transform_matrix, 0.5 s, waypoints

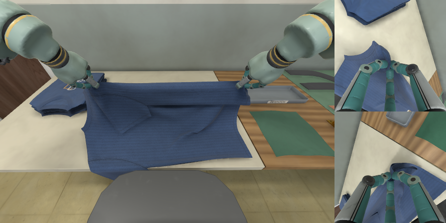R 519 -287 1019, 54 -1 -84, -84 0 -54, 4, tips 0 -5 146, 7 7 146, -12 7 144. L 523 285 1019, 55 0 -84, 84 -1 55, 4, tips 0 5 146, 8 -9 147, -10 -7 142. Base. Head 0 45. Camera 106 0 1285, 71 0 -71, 0 -100 0
right matrix: -0.006 -0.841 0.541 0.519 -1.000 0.003 -0.005 -0.287 0.002 -0.541 -0.841 1.019; gripper: 0.004; thumb: 0.000 -0.005 0.146; index: 0.007 0.007 0.146; middle: -0.012 0.007 0.144
left matrix: 0.006 0.837 0.547 0.523 1.000 -0.009 0.002 0.285 0.006 0.547 -0.837 1.019; gripper: 0.004; thumb: 0.000 0.005 0.146; index: 0.008 -0.009 0.147; middle: -0.010 -0.007 0.142
base: 0.000 0.000 0.000
head: 0.000 0.784

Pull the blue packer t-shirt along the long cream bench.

right matrix: -0.003 -0.866 0.500 0.681 -1.000 0.003 -0.001 -0.289 -0.001 -0.500 -0.866 0.900; gripper: 0.023; thumb: 0.000 0.019 0.129; index: -0.022 -0.012 0.121; middle: 0.013 -0.007 0.126
left matrix: 0.006 0.861 0.509 0.684 1.000 -0.004 -0.005 0.283 -0.002 0.509 -0.861 0.898; gripper: 0.020; thumb: 0.000 -0.019 0.129; index: -0.021 0.012 0.120; middle: 0.009 0.005 0.128
head: -0.003 0.784
